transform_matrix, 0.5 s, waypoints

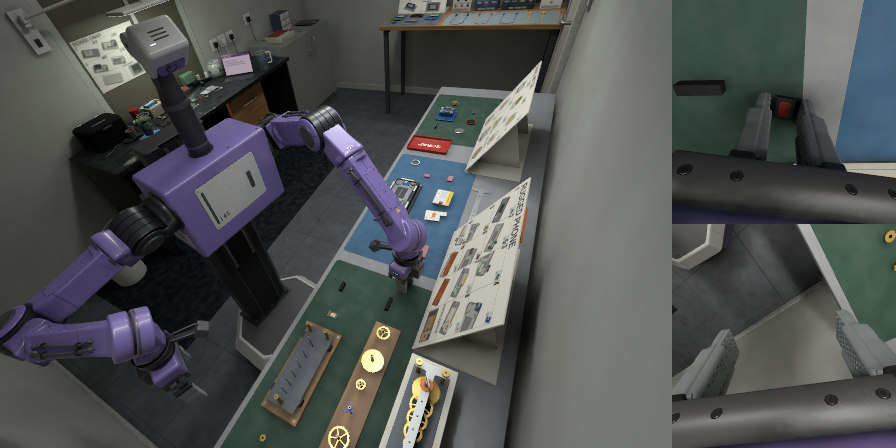R 368 -390 142, 0 0 -100, 97 -25 0, 94. L 604 125 18, 0 0 -100, 4 100 0, 27. Base. Camera 836 -328 801, -50 49 -71, 79 60 -14
right matrix: 0.250 0.968 0.003 0.368 0.968 -0.250 -0.004 -0.390 -0.003 0.004 -1.000 0.142; gripper: 0.094
left matrix: -0.999 0.042 -0.002 0.604 0.042 0.999 -0.002 0.125 0.002 -0.002 -1.000 0.018; gripper: 0.027
base: 0.000 0.000 0.000

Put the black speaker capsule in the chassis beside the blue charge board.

right matrix: 0.250 0.968 0.003 0.368 0.968 -0.250 -0.003 -0.390 -0.003 0.004 -1.000 0.142
left matrix: -0.999 0.042 0.000 0.604 0.042 0.999 -0.001 0.125 -0.001 -0.001 -1.000 0.017; gripper: 0.014
